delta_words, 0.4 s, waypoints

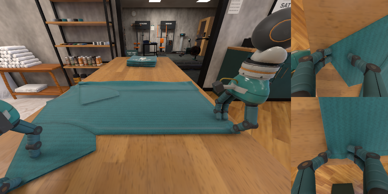R 252 226 237, -1 100 1, 1 -1 100, 36, tips 0 -28 145, 12 26 146, -12 26 146. L -253 226 113, -1 100 0, 0 0 100, 36, tips 0 27 146, 12 -26 146, -12 -26 146. Base. Head 0 30. Camera 244, 0 50 87, 100 0 0

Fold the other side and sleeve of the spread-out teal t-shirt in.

R down 2 away 6 tipaway 0 close 12t500507500i500493500m500494500 L down 2 away 7 tipaway 0 close 14t500492500i500506500m500506501 E501500
